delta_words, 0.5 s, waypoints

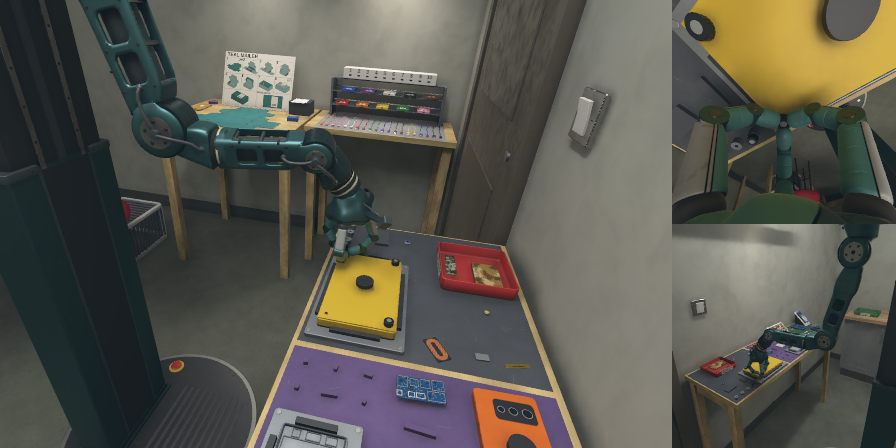R 46 434 658, 0 100 -1, -97 -1 -23, 11, tips 0 -14 135, 11 7 136, -12 7 136. Base. Camera 1305, 3 48 88, 100 -6 0

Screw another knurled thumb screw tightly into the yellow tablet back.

R up 1 away 1 ccw 8 open 2t500498500i501501500m499501500 B500500500
